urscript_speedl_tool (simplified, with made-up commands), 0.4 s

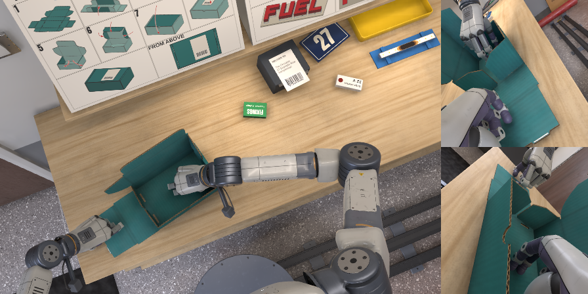R -106 1313 210, -6 98 17, -98 -2 -21, 49, tips 15 13 124, 23 76 125, 6 79 125, -10 40 66, -21 39 59. L -339 1332 66, 9 99 6, -82 10 -56, 25, tips 16 -19 106, 16 -74 108, 6 -44 74, -10 -40 66, -21 -39 59. Base. Camera 1332, -1 97 24, 100 1 0

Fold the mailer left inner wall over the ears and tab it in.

right: speedl(in_tool([0.000, 0.000, 0.000, 0.00, 0.00, 0.00]), a=5)
right: rq_move(116)
right: set_thumb([0.000, 0.000, 0.000])
right: set_index([0.001, 0.006, 0.000])
right: set_middle([0.000, 0.000, 0.000])
right: set_ring([0.000, 0.000, 0.000])
right: set_little([0.000, 0.000, 0.000])
left: speedl(in_tool([0.000, -0.011, 0.004, 0.00, 0.00, 0.00]), a=5)
left: rq_move(190)
left: set_thumb([0.000, 0.000, 0.000])
left: set_index([0.000, 0.000, 0.000])
left: set_middle([0.000, 0.000, 0.000])
left: set_ring([0.000, 0.000, 0.000])
left: set_little([0.000, 0.000, 0.000])
set_base([0.000, 0.000, 0.000])
